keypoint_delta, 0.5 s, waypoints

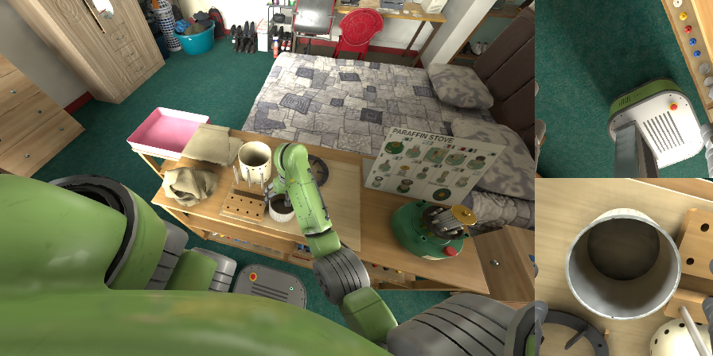R 66 638 308, 0 100 0, -100 0 0, 126, tips 19 -74 147, 18 74 147, -18 74 147, -18 -74 147. L -495 735 117, 0 100 0, 70 0 71, 126, tips 18 74 147, 18 -74 147, -18 -74 147, -18 74 147. Base. Camera 784, 0 85 53, 100 0 0

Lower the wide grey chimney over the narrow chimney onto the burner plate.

R500552505t500500500i500499500m500499500r500500500 B500500500
